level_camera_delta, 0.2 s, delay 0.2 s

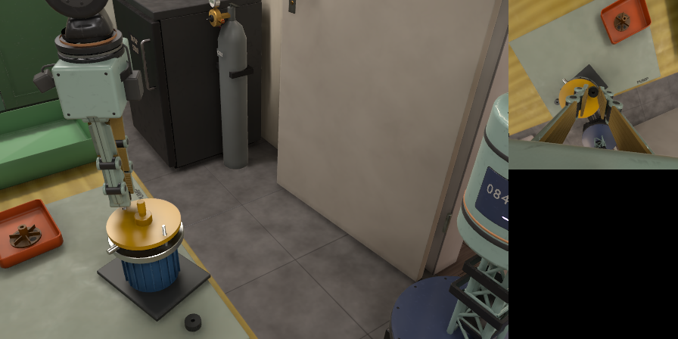R -228 478 638, 0 100 0, -4 0 100, 25. Camera 671, 0 57 82, 100 0 0

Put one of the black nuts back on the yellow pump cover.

R500510500500500500490
